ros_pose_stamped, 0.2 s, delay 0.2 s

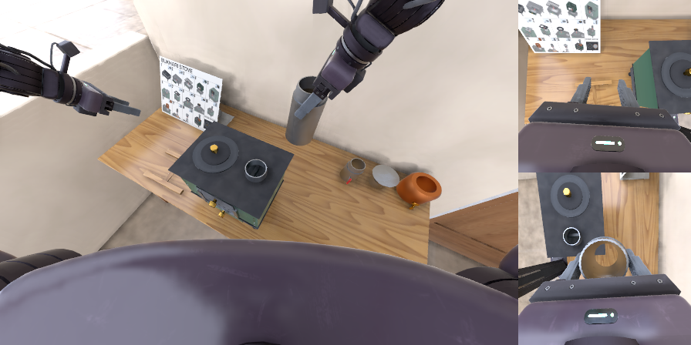R 470 -92 490, 17 37 -91, 91 -41 0, 76. L 536 416 399, 51 -35 -79, -55 -83 1, 50. Base. Camera 122 5 754, 50 2 -87, 4 -100 0
right_pose: {position: {x: 0.4701, y: -0.0922, z: 0.4899}, orientation: {x: -0.823, y: -0.529, z: -0.175, w: 0.111}}
right_gripper: {position: 0.0759}
left_pose: {position: {x: 0.5356, y: 0.4162, z: 0.3987}, orientation: {x: 0.905, y: -0.272, z: 0.312, w: 0.098}}
left_gripper: {position: 0.0498}
base: {forward: 0.0000, left: 0.0000, turn_left: 0.000}

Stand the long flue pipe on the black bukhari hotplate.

right_pose: {position: {x: 0.4188, y: -0.0157, z: 0.4847}, orientation: {x: -0.786, y: -0.581, z: -0.168, w: 0.125}}
right_gripper: {position: 0.0641}
left_pose: {position: {x: 0.5358, y: 0.4162, z: 0.3988}, orientation: {x: 0.905, y: -0.272, z: 0.312, w: 0.098}}
